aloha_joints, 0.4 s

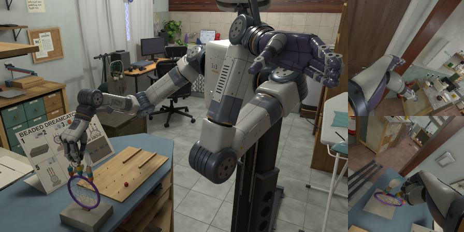R joints 42 29 -30 92 49 -73 -3, 638 -164 1110, 5 7 -100, 83 55 8, 5, tips 15 36 125, 24 56 126, 6 56 125, -11 43 56, -22 42 51. L joints 61 6 5 139 -70 -106 54, 383 452 1522, 77 56 -30, 55 -83 -13, 96, tips 15 12 123, 21 -106 124, 4 -106 125, -13 -107 122, -28 -104 102. Torso joints 890. Base. Camera 764 723 1620, -47 -79 -39, -86 51 -1
[1.067, 0.100, 0.079, 2.422, -1.222, -1.845, 0.945, 1.00, 0.015, 0.012, 0.123, 0.021, -0.106, 0.124, 0.004, -0.106, 0.125, -0.013, -0.107, 0.122, -0.028, -0.104, 0.102, 0.728, 0.509, -0.526, 1.599, 0.860, -1.271, -0.048, 0.05, 0.015, 0.036, 0.125, 0.024, 0.056, 0.126, 0.006, 0.056, 0.125, -0.011, 0.043, 0.056, -0.022, 0.042, 0.051, 0.890, 0.000, 0.000, 0.000]

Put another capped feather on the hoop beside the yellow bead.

[1.067, 0.100, 0.078, 2.421, -1.222, -1.844, 0.946, 1.00, 0.015, 0.012, 0.123, 0.021, -0.106, 0.124, 0.004, -0.106, 0.125, -0.013, -0.107, 0.122, -0.028, -0.104, 0.102, 0.716, 0.508, -0.530, 1.590, 0.854, -1.252, -0.059, 0.00, 0.015, 0.040, 0.124, 0.024, 0.053, 0.125, 0.006, 0.054, 0.124, -0.011, 0.044, 0.055, -0.022, 0.042, 0.051, 0.890, 0.000, 0.000, 0.000]
